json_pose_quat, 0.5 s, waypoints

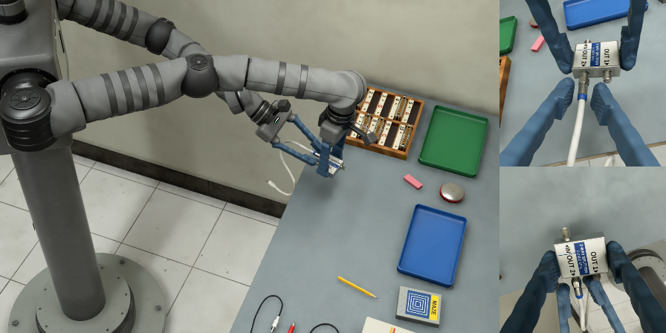R 718 -220 926, -3 3 -100, -72 -70 0, 54. L 695 -177 909, 71 -50 -50, -69 -65 -32, 21. Camera 243 -1366 2241, 15 66 -74, 98 -21 2
{"right": {"position": [0.718, -0.220, 0.926], "rotation": [0.008, -0.921, 0.389, 0.019], "gripper": 0.054}, "left": {"position": [0.695, -0.177, 0.909], "rotation": [0.057, 0.761, -0.414, 0.496], "gripper": 0.021}}

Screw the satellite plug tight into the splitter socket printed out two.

{"right": {"position": [0.718, -0.221, 0.925], "gripper": 0.044}, "left": {"position": [0.692, -0.180, 0.911], "rotation": [0.492, 0.817, -0.123, 0.275]}}
